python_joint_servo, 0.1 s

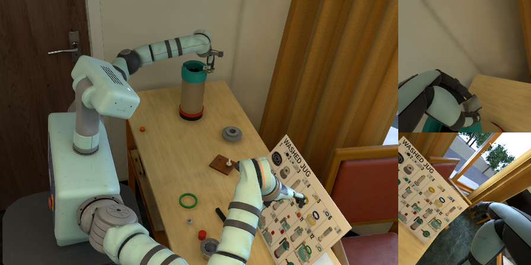R joints 79 84 -35 113 116 -108 83, 494 -288 395, 0 1 -100, 100 0 0, 81, tips 13 -26 94, 18 105 94, 3 106 95. L joints 70 75 -45 63 82 -93 96, 617 558 268, 12 -7 -99, -48 -88 1, 23, tips 13 -19 104, 18 -54 105, 3 -55 105. Torso joints 227. Base. Camera 17 -883 1290, 28 69 -67, 95 -31 7
right.servo_j([1.377, 1.471, -0.619, 1.974, 2.033, -1.890, 1.442])
right.gripper.move(0.081)
right.move_thumb(0.013, -0.026, 0.094)
right.move_index(0.018, 0.105, 0.094)
right.move_middle(0.003, 0.106, 0.095)
left.servo_j([1.223, 1.300, -0.792, 1.104, 1.436, -1.628, 1.673])
left.gripper.move(0.023)
left.move_thumb(0.013, -0.019, 0.104)
left.move_index(0.018, -0.054, 0.105)
left.move_middle(0.003, -0.055, 0.105)
torso.move(0.227)
base.move(0.000, 0.000, 0.000)

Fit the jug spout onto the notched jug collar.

right.move_thumb(0.013, -0.027, 0.094)
right.move_index(0.018, 0.106, 0.094)
left.servo_j([1.211, 1.298, -0.793, 1.106, 1.429, -1.614, 1.673])
left.gripper.move(0.008)
left.move_thumb(0.014, -0.041, 0.098)
left.move_index(0.017, -0.040, 0.100)
left.move_middle(0.003, -0.048, 0.102)
